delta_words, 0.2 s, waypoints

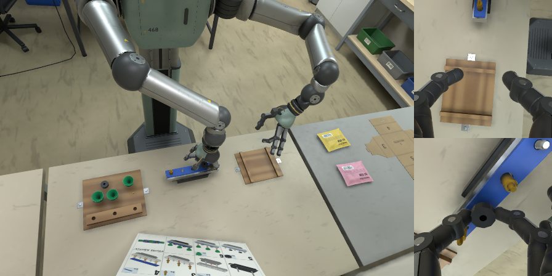R 123 875 419, -1 100 1, -86 -1 52, 23, tips 0 -21 144, 23 78 145, 0 19 146, -23 78 145. L 338 738 507, -50 85 -20, -29 5 96, 46, tips 0 32 145, 23 -103 129, 0 -31 147, -23 -102 129. Base. Camera 972, 13 84 53, 99 -15 0

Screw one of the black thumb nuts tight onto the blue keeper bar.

R down 6 close 14t500512496i500500500m500482493r500500500 L tipaway 0 open 1t500501500i500501501m500499500r500500500 B500500500
